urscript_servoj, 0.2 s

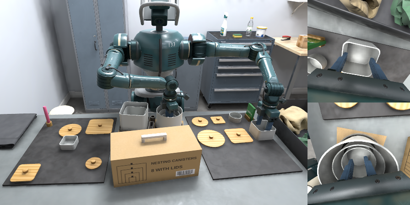R joints 84 9 -100 108 -99 82 -4, 322 39 61, 0 0 -100, 97 25 0, 31. L joints 103 80 -121 91 -88 73 -76, 405 502 62, 0 1 -100, 100 7 0, 66. Torso joints 430. Base. Camera 1257 -84 696, -87 4 -49, 4 100 0
servoj([1.4600, 0.1499, -1.7474, 1.8840, -1.7361, 1.4233, -0.0697]) # right
rq_move(183) # right
servoj([1.8014, 1.3977, -2.1069, 1.5905, -1.5427, 1.2654, -1.3227]) # left
rq_move(102) # left
set_torso([0.430])
set_base([0.000, 0.000, 0.0000])

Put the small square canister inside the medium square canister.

servoj([1.4971, 0.1551, -1.7075, 1.9034, -1.6892, 1.4560, -0.0653]) # right
servoj([1.8410, 1.4191, -2.0726, 1.6104, -1.5452, 1.3364, -1.3223]) # left
rq_move(97) # left
